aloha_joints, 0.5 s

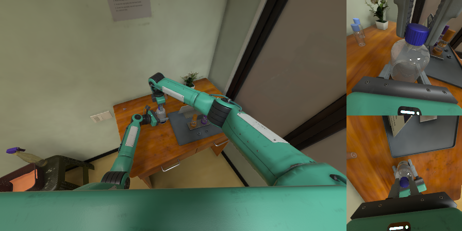R joints 66 -5 -74 48 -120 87 122, 688 71 150, 0 -1 -100, -95 -31 0, 24. L joints 21 -2 -2 63 68 -57 97, 699 53 48, 48 -80 -36, -86 -51 0, 59. Torso joints 725. Base. Head -1 52. Camera 131 -1 776, 62 -1 -79, -2 -100 0
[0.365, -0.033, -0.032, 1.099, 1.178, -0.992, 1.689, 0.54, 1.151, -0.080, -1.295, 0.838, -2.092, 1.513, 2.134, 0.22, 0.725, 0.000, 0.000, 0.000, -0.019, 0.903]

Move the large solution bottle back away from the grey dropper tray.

[0.359, -0.038, -0.032, 1.108, 1.166, -0.973, 1.697, 0.49, 1.154, -0.081, -1.293, 0.840, -2.090, 1.519, 2.152, 0.37, 0.725, 0.000, 0.000, 0.000, -0.019, 0.902]
